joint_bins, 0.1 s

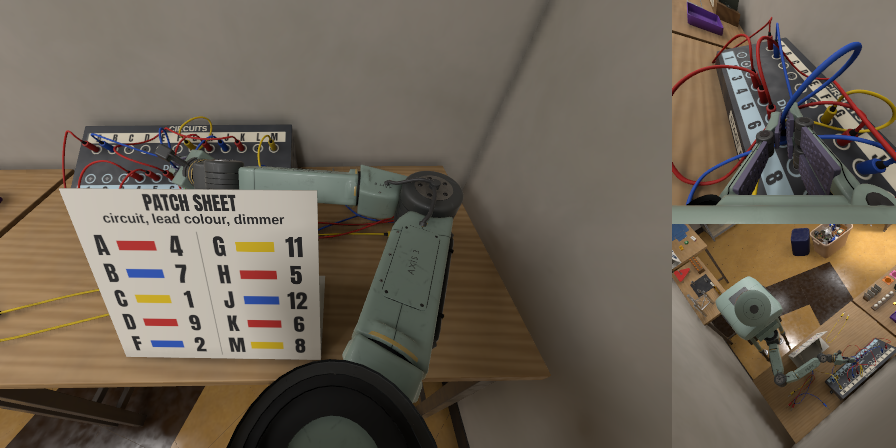R joints 33 92 -88 116 -146 38 34, 775 365 947, 62 72 -31, 76 -45 47, 6. Torso joints 582. Base. Head -2 47. Camera 232 -4 1312, 68 -2 -73, -3 -100 0

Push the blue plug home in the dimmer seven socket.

128 129 129 129 129 129 128 15 128 128 128 128 128 128
